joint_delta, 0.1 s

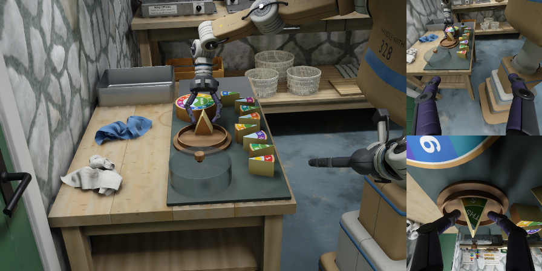R joints 76 40 -125 21 -43 66 -67, 462 -465 66, 14 52 -84, -96 28 1, 51, tips 0 -34 146, 0 34 146. L joints 40 63 -36 124 -62 26 140, 290 158 248, -7 -85 -51, -99 11 -4, 126, tips 0 75 146, 0 -74 147. Torso joints 556. Base. Camera 701 813 707, -16 -87 -47, -98 20 -4

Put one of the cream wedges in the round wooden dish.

R483494500488529504519486t500505500i500492500 B500500500
